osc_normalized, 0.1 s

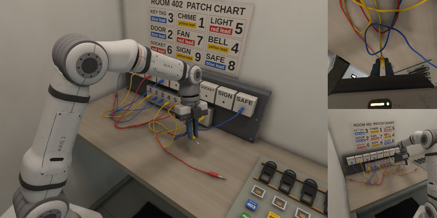R 446 -336 103, -22 -20 -95, 65 -76 0, 13. Camera -184 -403 608, 81 23 -53, 29 -96 2

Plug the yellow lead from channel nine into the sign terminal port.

[0.036, -0.023, 0.050, 0.000, 0.004, 0.230, 1.00]
